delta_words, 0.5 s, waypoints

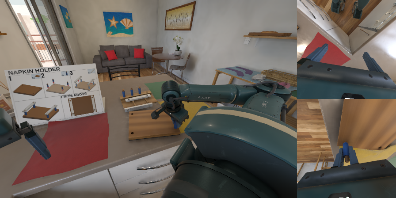R 137 379 376, 29 94 19, -56 0 83, 17. L -268 229 91, 0 100 0, -65 0 -76, 110. Base. Head -49 33. Camera 1333, 0 54 84, 100 0 0

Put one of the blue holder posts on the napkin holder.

R right 1 down 24 tipright 1 close 16 L away 1 B500500500
